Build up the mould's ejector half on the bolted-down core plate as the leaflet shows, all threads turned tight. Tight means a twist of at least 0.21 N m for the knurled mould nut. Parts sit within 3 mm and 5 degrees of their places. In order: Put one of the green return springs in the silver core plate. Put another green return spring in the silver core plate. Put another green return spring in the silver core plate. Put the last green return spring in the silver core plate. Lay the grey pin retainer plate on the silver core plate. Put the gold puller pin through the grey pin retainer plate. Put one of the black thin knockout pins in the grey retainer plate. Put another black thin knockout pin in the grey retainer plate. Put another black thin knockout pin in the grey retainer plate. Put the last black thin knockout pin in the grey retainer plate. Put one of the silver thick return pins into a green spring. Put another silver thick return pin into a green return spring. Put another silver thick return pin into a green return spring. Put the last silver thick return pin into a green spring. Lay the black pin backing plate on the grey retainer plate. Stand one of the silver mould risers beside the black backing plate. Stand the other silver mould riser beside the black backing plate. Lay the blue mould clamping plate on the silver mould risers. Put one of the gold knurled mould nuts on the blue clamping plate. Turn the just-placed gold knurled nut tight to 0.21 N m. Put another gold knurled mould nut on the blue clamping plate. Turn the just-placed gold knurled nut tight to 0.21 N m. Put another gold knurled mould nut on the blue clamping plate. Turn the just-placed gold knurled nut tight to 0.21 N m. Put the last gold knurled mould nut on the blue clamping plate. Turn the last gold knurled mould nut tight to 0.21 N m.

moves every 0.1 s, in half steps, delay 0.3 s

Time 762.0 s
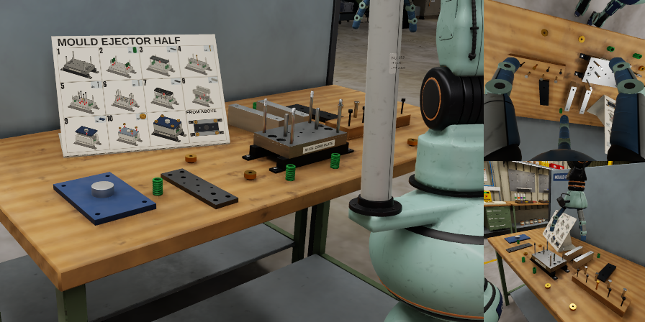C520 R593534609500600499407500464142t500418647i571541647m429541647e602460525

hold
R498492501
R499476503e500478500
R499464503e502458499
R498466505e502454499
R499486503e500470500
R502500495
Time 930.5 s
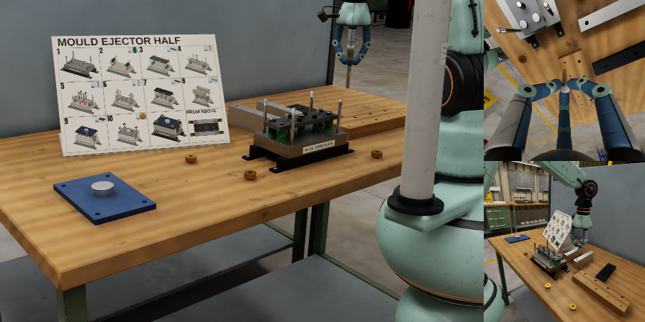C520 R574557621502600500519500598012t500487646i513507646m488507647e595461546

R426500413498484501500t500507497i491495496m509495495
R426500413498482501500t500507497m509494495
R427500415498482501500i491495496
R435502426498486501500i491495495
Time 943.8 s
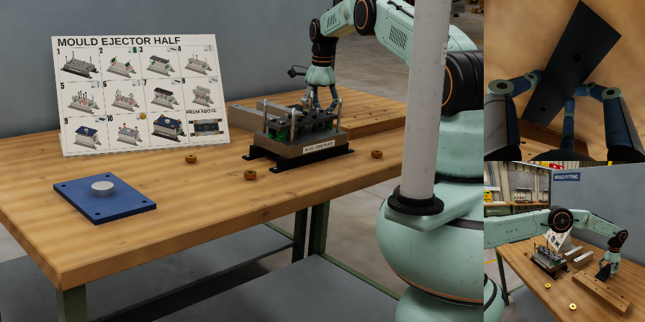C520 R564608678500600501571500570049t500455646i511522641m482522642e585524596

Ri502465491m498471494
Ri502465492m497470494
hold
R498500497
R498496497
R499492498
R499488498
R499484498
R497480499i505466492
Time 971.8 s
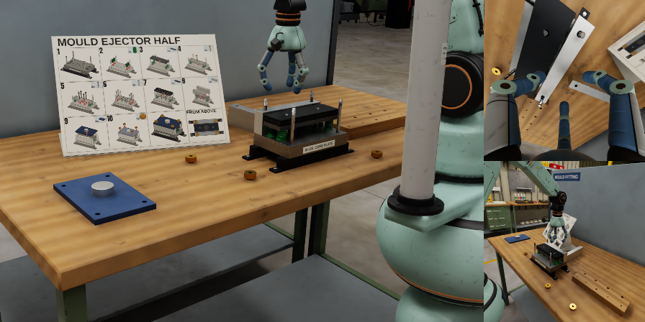C520 R532570597503600501437501577065t500459647i535520646m465520647e579462541

R495488516498522501500t500498500i502501500m498501500
R489480534498544501500
R484492548500554500500
R480510557500558500500m499501500
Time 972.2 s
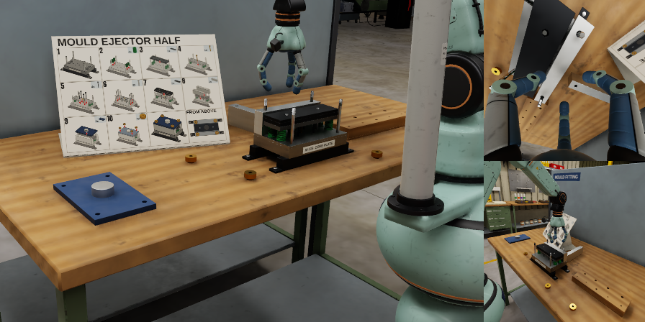C520 R532570598503600501438501579065t500459647i535520646m465520647e579463541

R476524564500564500500
R476530564501566502500
R478532567501570502500
R478532567501572502500
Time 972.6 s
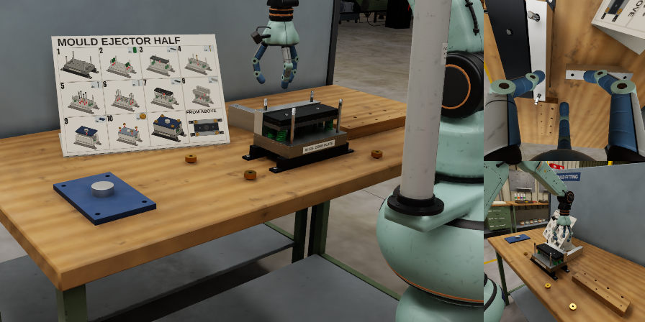C520 R528569609503600499476501597069t500457647i537521646m463521647e576467548

R477532561503566501500
R479532553503558501500
R484534548503554501500
R487536542501550502500
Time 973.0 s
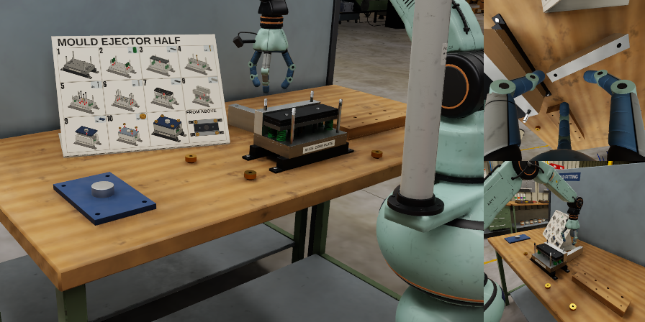C520 R523576623502600498529501596069t500457647i537521646m463521647e569478560

R491540528501542502500
R493542516503532501500
R497528506503516501500
hold
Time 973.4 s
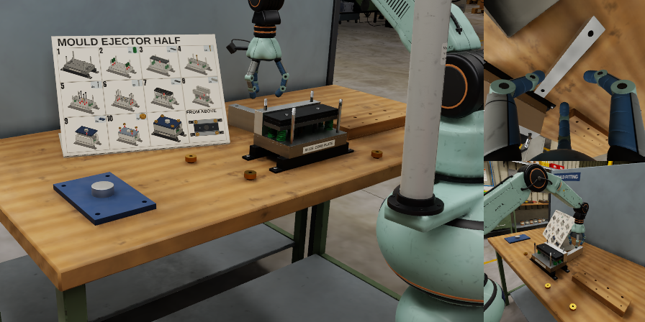C520 R519584633501600498564501577069t500457647i537521646m463521647e565488568

hold
hold
R500500500500500500500
hold
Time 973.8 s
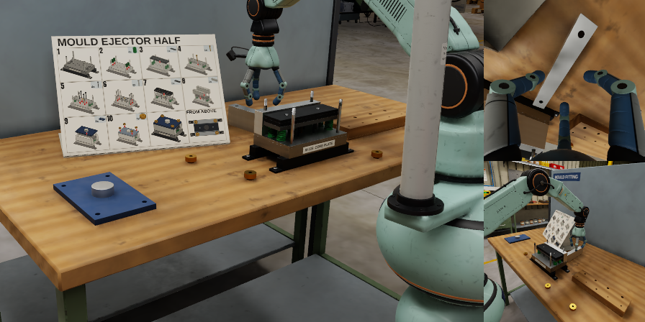C520 R518589635501600499572500570069t500457647i537521646m463521647e564492571

hold
R499516498
R499534498
R499540498
R499534498
R500520500
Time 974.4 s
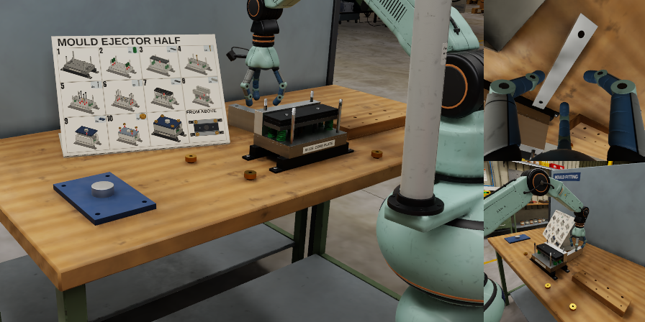C520 R518590634501600499572500570069t500457647i537521646m463521647e564492571

hold
hold
hold
Rt500505500i496498500m504497500
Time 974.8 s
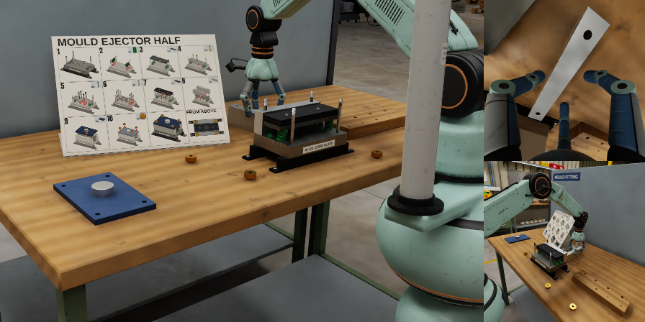C520 R518597634501600499572500570069t500457647i537521646m463521647e562495572

hold
Rt500505500i496498500m504497500
Rt500505500i496497500m505498500
Rt500505500i496497500m505498500
Rt500501500i496497500m505498500
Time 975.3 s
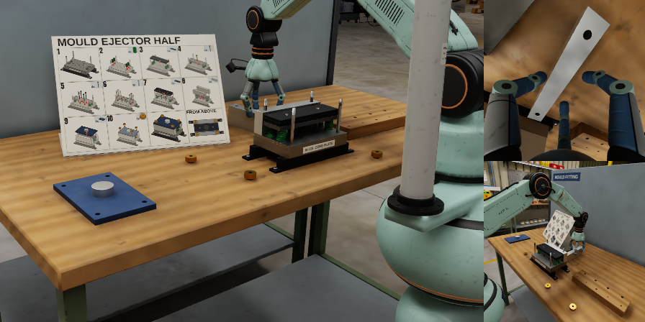C520 R518597634501600499572500570062t500461647i534520646m466519647e563495572

Rt500499500i496498500m504497500
Ri496498500m504497500
Ri496498500m504497500
Ri496498500m504497500
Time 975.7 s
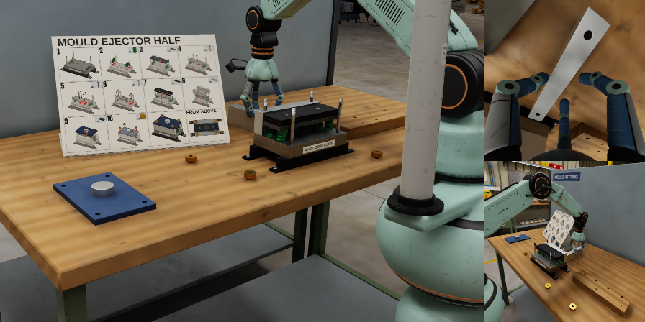C520 R518597634501600499572500570054t500464647i530517646m471517647e562495572

Ri496498500m504498500
Ri496498500m505498500
Ri496498500m505498500
Ri496498500m504497500
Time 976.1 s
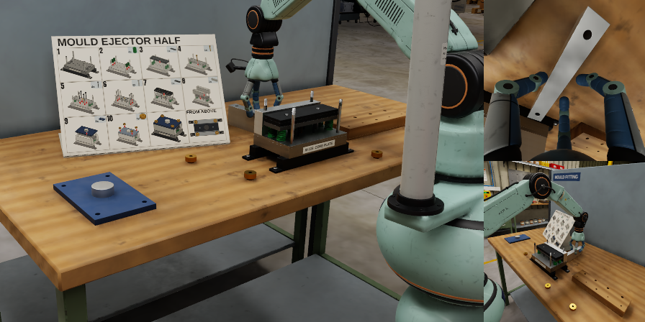C520 R518597634501600499572500570047t500462647i525514646m476514647e563495572

Ri496498500m504497500
Ri496498500m504497500
Ri496498500m505498500
Ri496497500m505498500
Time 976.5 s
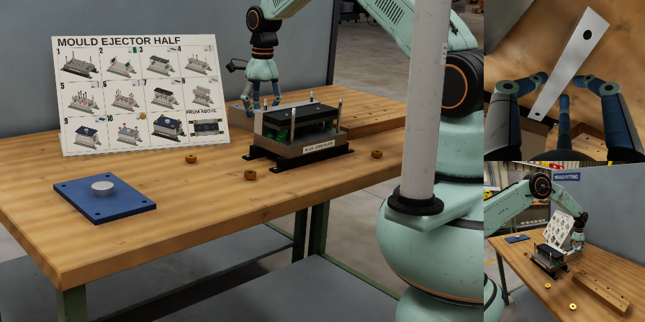C520 R518597634501600499572500570040t500462647i521512646m481511647e563495572

Ri496497500m505497500
Ri496497500m505497500
Ri496498500m505497500
Ri496498500m505497500
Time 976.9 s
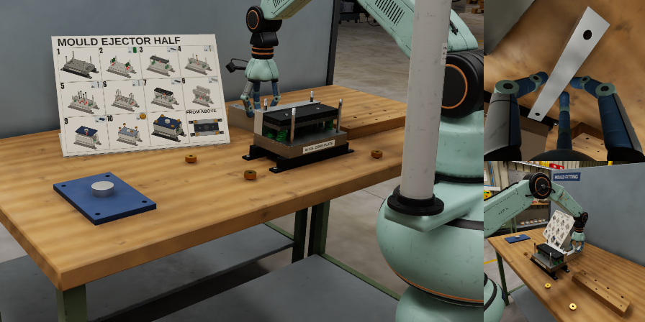C520 R518597634501600499572500570033t500462647i516510647m486508647e563495572

Ri495498500m505497500
Ri495497500m506496499
Ri495497500
Rt500501499i499499499m503497498
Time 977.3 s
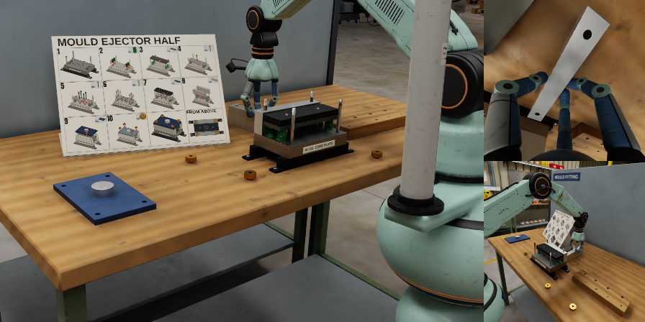C520 R518597634501600499572500570026t500462647i512507647m491506648e563495572

Rt500514496i486492490m515490489
Rt500527491i474484478m527482476
Rt500534485i466480467m534478464
Ri468481469m533478466
R500496500t500533485i468481469m534479465
R500488500t500532486
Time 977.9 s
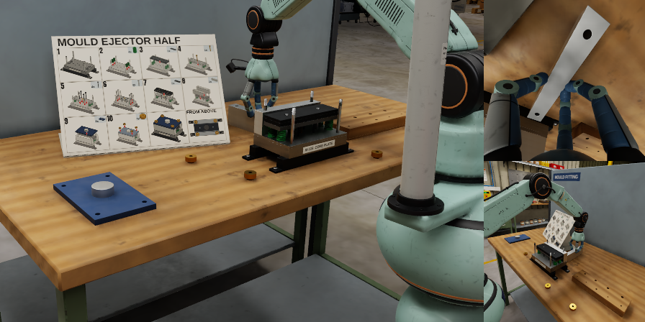C520 R518597634501600499572500570017t500464646i506505645m496504646e563495572

R500482500m534478465
R500476500
R500480500
R500482500
hold
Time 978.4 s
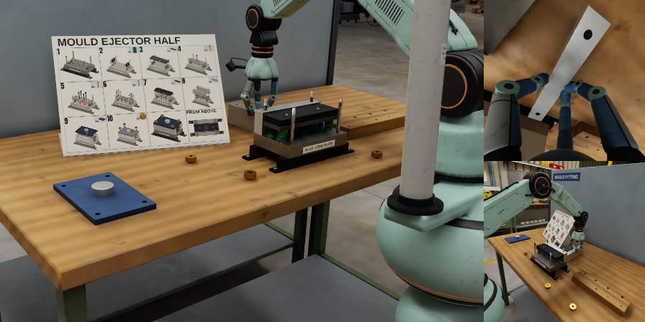C520 R518596634501600499572500570016t500465646i506505645m496505646e563494572

hold
hold
hold
R501466497498490501500
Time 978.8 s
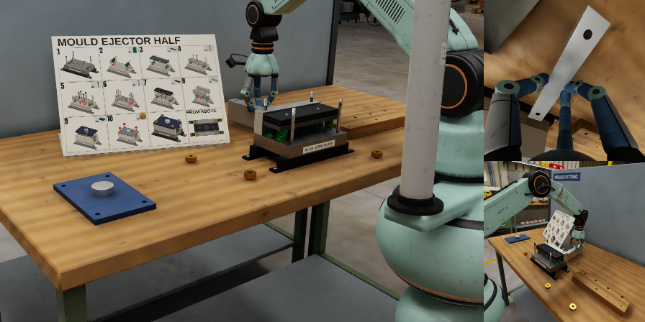C520 R518594634501600499572500570016t500465646i506505645m496505646e563493571

R503436494498478501500
R508408486499466503500
R512396477498460501500
R518390467500456500500
R523392455500456500500
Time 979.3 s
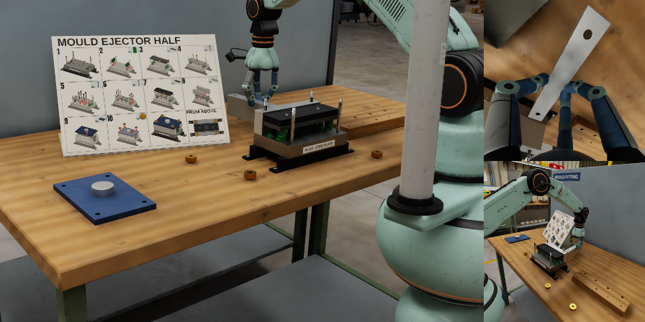C520 R518587634501600499566500575016t500465646i506505645m496505646e564490570

R530402444497456499500
R534410435497456499500
R539416427497456499500
R541424422497456499500
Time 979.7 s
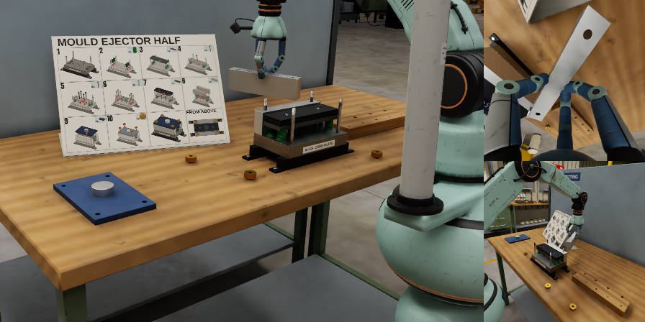C520 R522565627501600500538500592016t500465646i506505645m496505646e570477560

R542432416497456499500
R546438412497456499500
R549450408497456499500
R550466405499454498500
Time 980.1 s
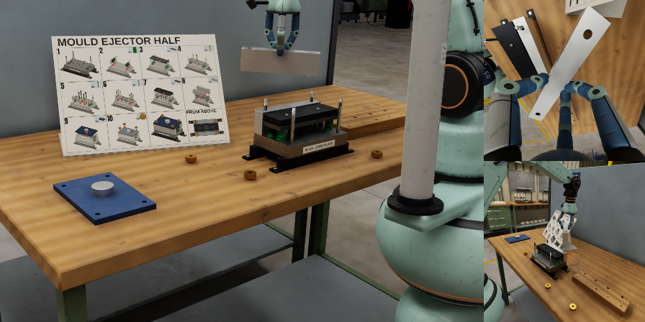C520 R530548612501600499505501600016t500465646i506505645m496505646e580464545

R547500409499456498500
R545532417497456499500
R532564443497456499500
R515580471497462499500
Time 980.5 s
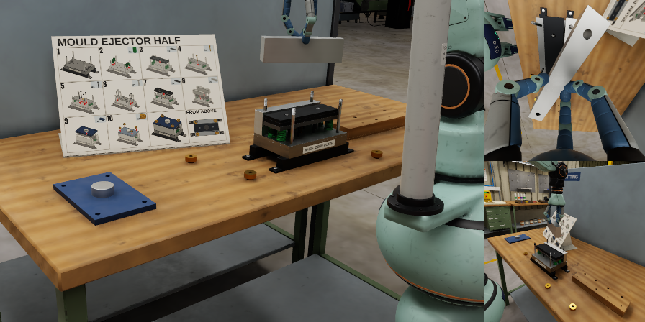C520 R541539592501600500471500596016t500465646i506505645m496505646e593455527

R505572488496474498500
R502552495499486498500
R502522499500494500500
R502502499
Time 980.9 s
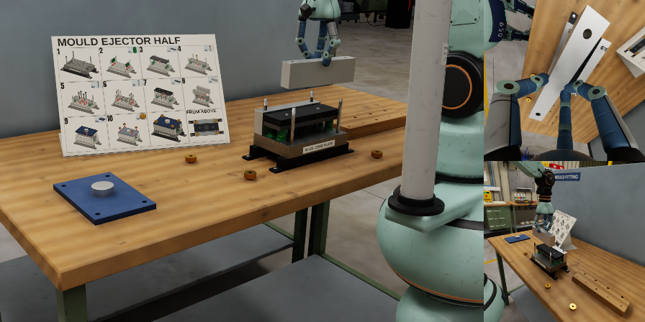C520 R548552579501600500443500582016t500465646i506505645m496505646e598453520

hold
hold
hold
R502496499
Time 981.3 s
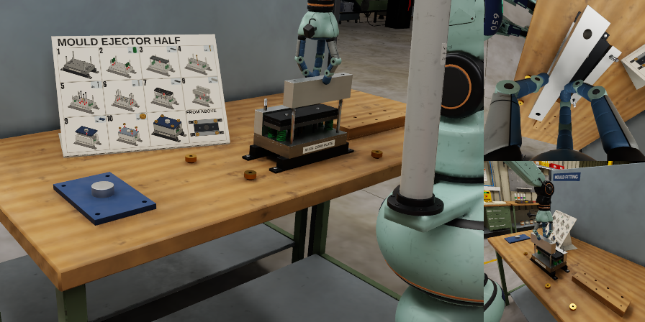C520 R548560579501600500437501578016t500465646i506505645m496505646e596453522

R502498499499502498500
R502500499
R500502500
R500506500
R502506499
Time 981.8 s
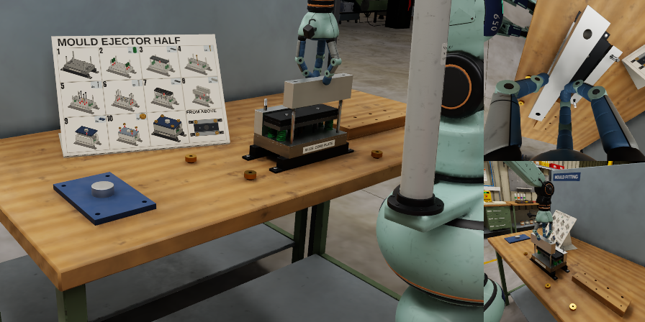C520 R548560579502600500438501578016t500465646i506505645m496505646e596453522

R502502499
hold
hold
hold
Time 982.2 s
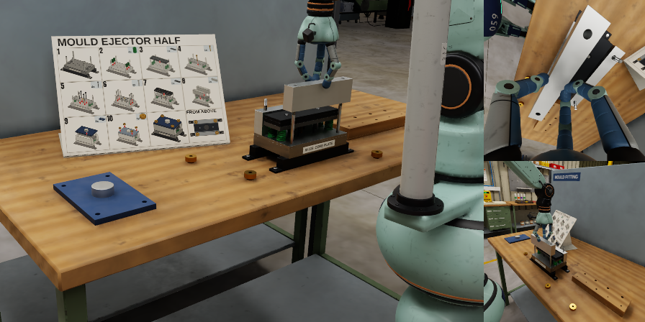C520 R548562579502600500438501578016t500465646i506505645m496505646e595454523

hold
R499510498
R499528498
R500536500
R500536500
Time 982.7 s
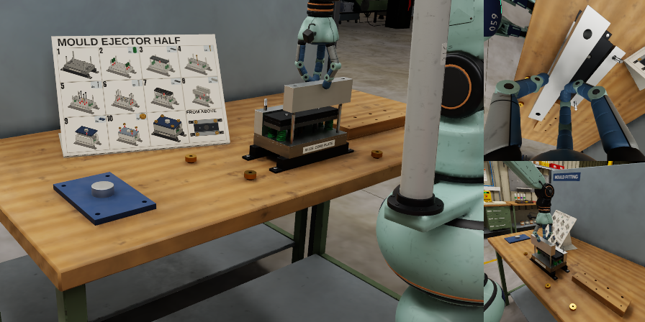C520 R548562579502600500438501578016t500465646i506505645m496505646e595454523

R500536500
R500534500
R500534500
R500530500
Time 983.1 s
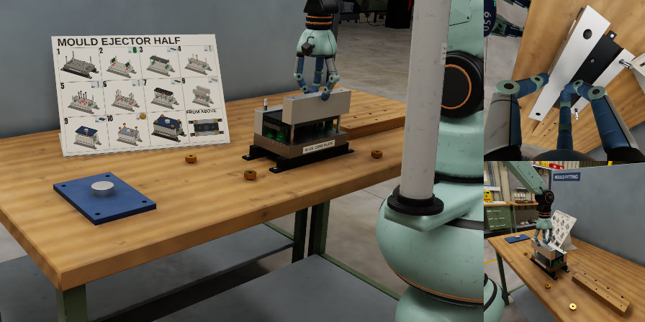C520 R548571579502600500438501578016t500465646i506505645m496505646e592455527

R499516498
hold
hold
Rt500530487i471482472m532479468
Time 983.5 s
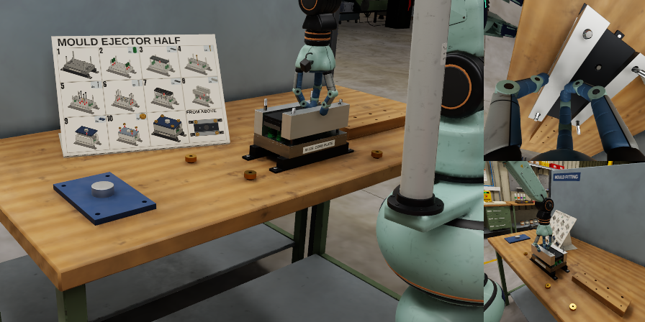C520 R548579579502600500438501578016t500465646i506505645m496504646e588457531

Rt500524491i476485480m526483477
Rt500518494i482488486m521486483
Rt500515496i485490490m517488487
Rt500513497i487491492m515489489
Rt500511497i489493493m513490491
Rt500511497i490493494m512491492
R500496500t500510497i491494494m511492492
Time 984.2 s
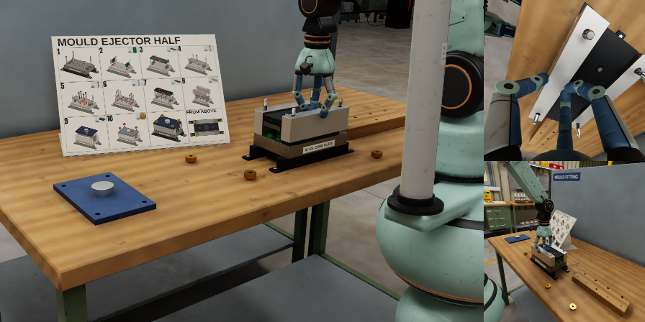C520 R548580579502600500438501578017t500464646i506505645m496505646e588457532

R502504499t500504499i492497495m510495494
Rt500501500i500502499m500500498
Rt500495501i516511502m482511501
Rt500490501i527517502m472517501
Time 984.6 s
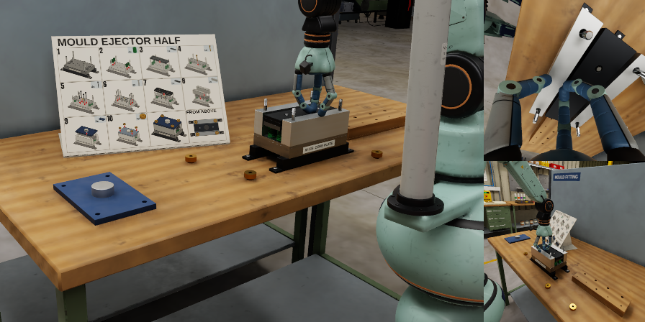C520 R548579579502600500438501578013t500469645i507502645m496502646e588457532

R500502500t500489502i526516502m472517501
Rt500490501i517510500
Rt500497501i511507500m490505500
Ri508505500m496502500
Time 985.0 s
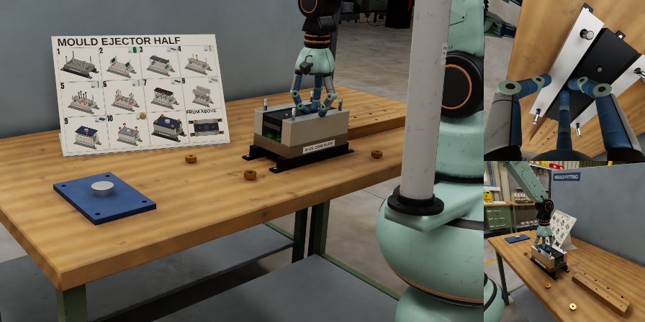C520 R548580578502600500438502578033t500466646i518510646m483510647e588457532

Rt500501500i507504500
hold
R500496500
R500480500
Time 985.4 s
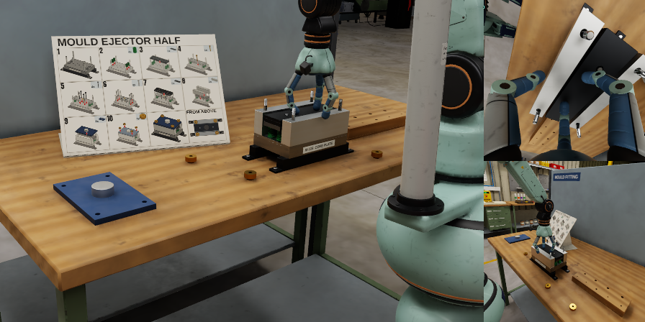C520 R548580578502600500438502578066t500458647i535520646m465520647e588457532

R500464500i498499501
R500456500i497498501
R500458500i496498500
R500474500
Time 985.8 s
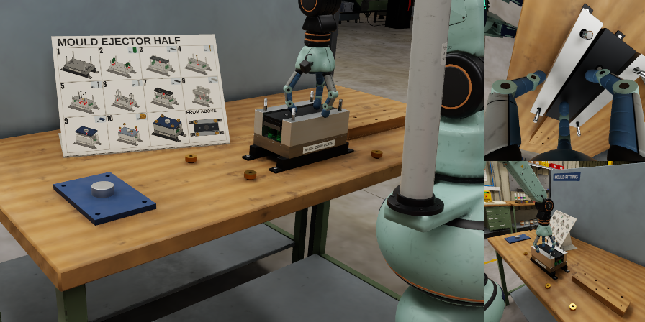C520 R548578578502600499438502578069t500459647i539523646m464521647e589456531

hold
hold
R484484493500504500500t500504500i496498500m504498500
R470472483500506500500t500504499i496497499m505497499
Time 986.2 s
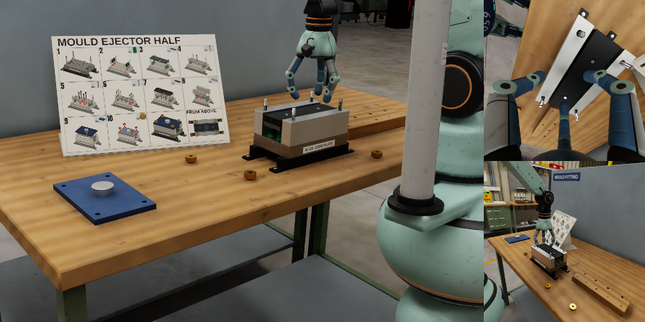C520 R548570578502600500438501578067t500459647i536521647m464521647e592455527

R457480474500506500500t500504500i497498500m503498500
R447494468500506500500t500504499i496498499m504498499
R441506465500508500500t500500501i500500501m500500501
R436512460498508501500t500499500m499500500
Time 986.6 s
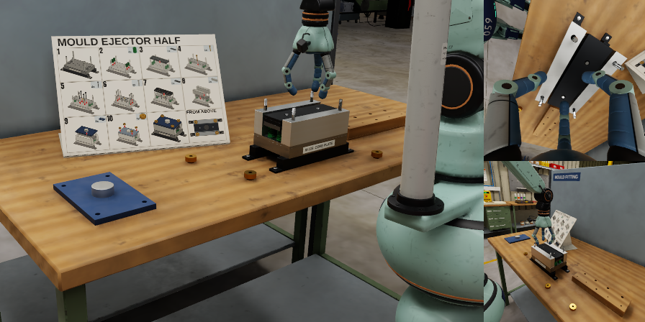C520 R545567577502600500440501580061t500461647i533519646m467519647e592454525

R423516454499510503500t500499500m499501500
R412520446499512503500
R404522440498512501500
R402524441498512501500
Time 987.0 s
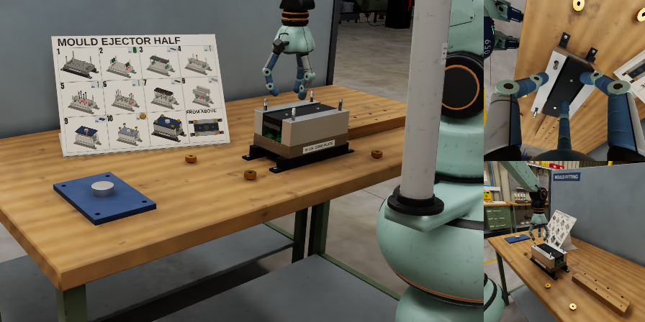C520 R532567569503600500444502583057t500463647i532519647m469518647e587455526

R402524441499512503500
R402522441499512503500
R404522440499512503500
R403524438499512503500
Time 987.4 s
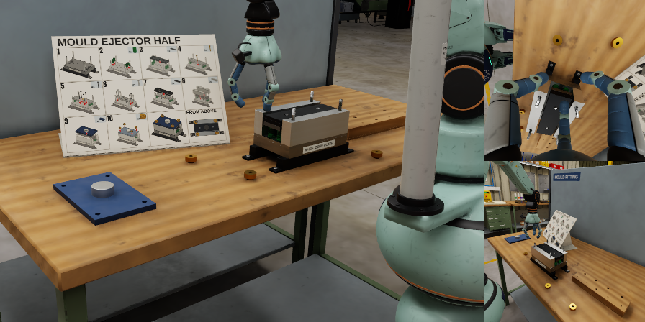C520 R515571558503600500451502587058t500463646i532519647m468519646e575460527

R401524439499512503500
R402522441498512501500
R399522440498514501500
R402524441499514503500
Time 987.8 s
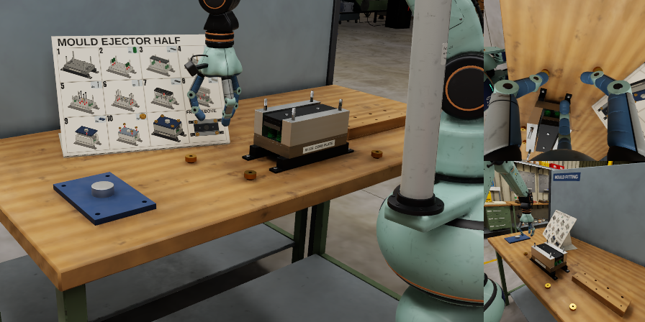C520 R491577543502600500460501592058t500463646i532519647m468519646e560467525

R402524441499512503500
R405522441499512503500
R411520445499512503500
R420520451499510503500
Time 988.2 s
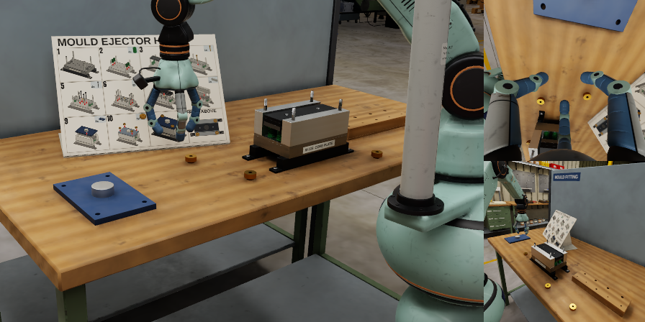C520 R469581530502600499470501595058t500463646i532519647m468519646e544478521

R434518461499508503500
R446518469499506503500
R452520472499506503500
R456526475499506503500
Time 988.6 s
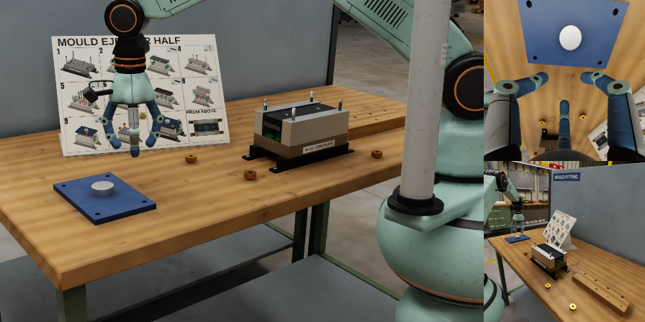C520 R450586517502600499478501598058t500463646i532519647m468519646e530494515

R470536483501506502500
R482540489500504500500
R493524495
R497508499
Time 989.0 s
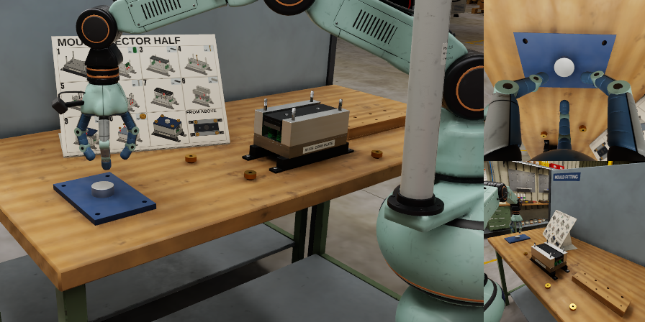C520 R439590511501600499483501599058t500463646i532519647m468519646e523507512

hold
hold
hold
R503518498
